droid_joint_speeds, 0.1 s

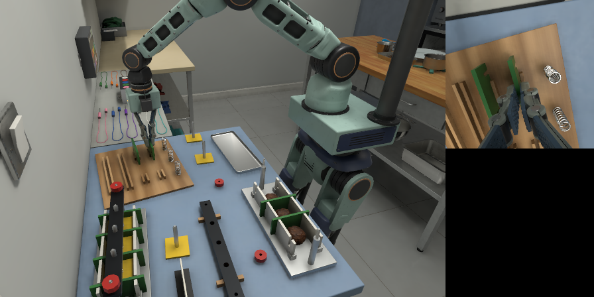R joints 0 51 -24 82 24 52 52, 590 -158 64, 0 -1 -100, -99 -13 0, 5. Torso joints 439. Base. Camera 615 760 586, -25 -81 -53, -96 30 1

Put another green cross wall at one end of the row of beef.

[-0.04, -0.21, -0.07, -0.05, -0.09, 0.26, 0.06, 1.00, 0.000, 0.000, 0.000, 0.00]
